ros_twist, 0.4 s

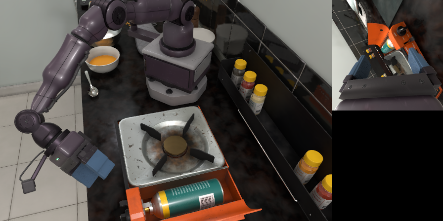R 539 92 1082, -7 82 -57, 5 -57 -82, 94. Camera 731 381 1603, -60 -35 -71, -51 86 0

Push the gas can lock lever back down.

twist: {linear: {x: 0.000, y: -0.014, z: 0.016}, angular: {x: 0.00, y: 0.00, z: 0.00}}
gripper: {position: 0.094}
